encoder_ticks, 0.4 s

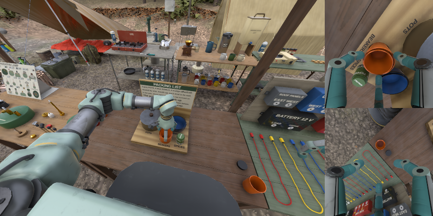R joints 144 -9 121 127 32 59 57, 312 -411 347, 0 0 -100, 94 34 0, 77, tips 0 -47 147, 41 24 146, -40 23 146. L joints 75 25 -92 102 -137 102 117, 460 76 99, 0 0 -100, 34 94 0, 76, tips 0 46 146, 41 -23 147, -39 -23 146. Torso joints 415. Base. Head 13 45. Camera 105 17 672, 69 15 -71, 22 -98 0
3683,1944,3426,3487,2416,2723,2701,77,0,-47,147,41,24,146,-40,23,146,2905,2327,999,3212,491,3213,3379,76,0,46,146,41,-23,147,-39,-23,146,415,0,0,2048,2191,2561

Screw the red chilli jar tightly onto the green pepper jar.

3683,1944,3426,3488,2416,2723,2701,78,0,-47,147,41,23,146,-40,23,146,2911,2327,1000,3215,495,3219,3379,83,0,50,146,43,-24,147,-43,-25,146,415,0,0,2048,2189,2561
